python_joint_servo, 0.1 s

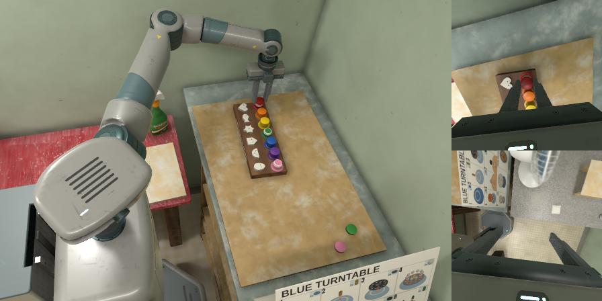R joints 14 134 11 97 138 -106 13, 344 -494 1341, 0 0 -100, 0 -100 0, 128. L joints 114 67 -122 86 -80 81 101, 585 567 941, 0 0 -100, 100 -7 0, 33. Torso joints 667. Base. Camera 167 -302 1888, 19 56 -81, 97 -24 6
right.servo_j([0.246, 2.333, 0.188, 1.695, 2.407, -1.858, 0.230])
right.gripper.move(0.128)
left.servo_j([1.995, 1.176, -2.125, 1.502, -1.401, 1.420, 1.769])
left.gripper.move(0.033)
torso.move(0.667)
base.move(0.000, 0.000, 0.000)

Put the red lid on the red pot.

left.servo_j([1.977, 1.176, -2.127, 1.501, -1.406, 1.401, 1.768])
left.gripper.move(0.029)
